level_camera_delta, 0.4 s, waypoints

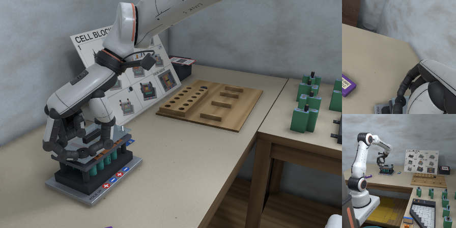R -182 373 554, 2 99 -12, -90 -4 -43, 8, tips 24 44 154, 27 84 156, 9 64 89, -14 61 79, -31 60 72. Base. Camera 469, 0 44 90, 100 0 0

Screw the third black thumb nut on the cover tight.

R499499502500509500492t504517493i502485492m500500500r500500500l501500500 B500500500
